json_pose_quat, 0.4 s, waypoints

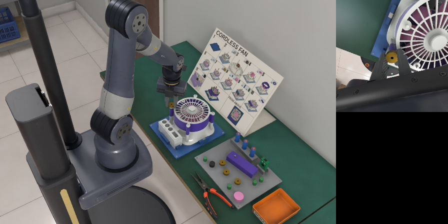R 361 90 124, 0 0 -100, 67 -75 0, 22. Base. Camera -215 -755 1128, 38 58 -72, 84 -55 1
{"arm": {"position": [0.361, 0.090, 0.124], "rotation": [0.000, 0.934, 0.356, 0.001], "gripper": 0.022}, "base": [0.000, 0.000, 0.000]}

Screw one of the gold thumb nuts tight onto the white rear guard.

{"arm": {"position": [0.361, 0.089, 0.125], "rotation": [0.001, 0.964, 0.267, 0.001], "gripper": 0.001}}
